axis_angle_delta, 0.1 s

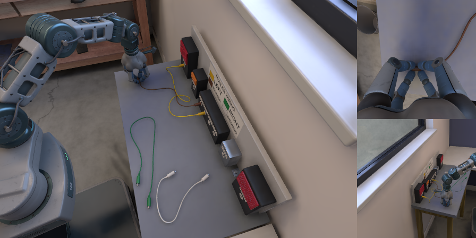R 526 419 819, 0 0 -100, -69 -72 0, 16, tips 0 -17 157, 17 0 157, 0 17 157, -17 0 156. Base. Camera 410 -312 1556, 23 49 -84, 91 -41 0

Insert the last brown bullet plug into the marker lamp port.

position: -0.3 0.1 -0.2; rotation: 0.00 0.00 1.00 8.2; gripper: 0.0; thumb: 0.0 0.4 -0.2; index: -0.6 0.0 -0.3; middle: 0.0 -0.6 -0.3; ring: 0.6 0.0 -0.3
base: 0.0 0.0 0.0
